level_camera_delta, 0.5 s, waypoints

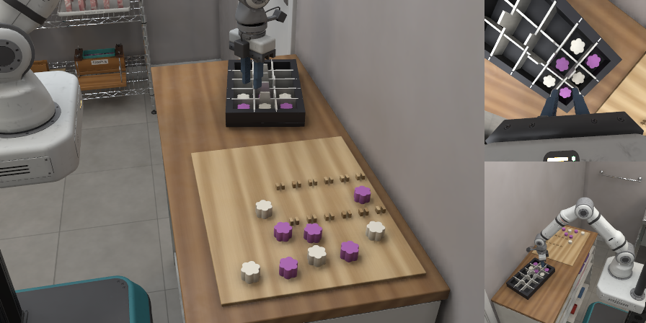R 18 624 1234, 0 100 0, 70 0 -71, 28. Base. Camera 723, -1 57 82, 100 1 0

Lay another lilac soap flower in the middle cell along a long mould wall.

R601497338500503500500 B500500500
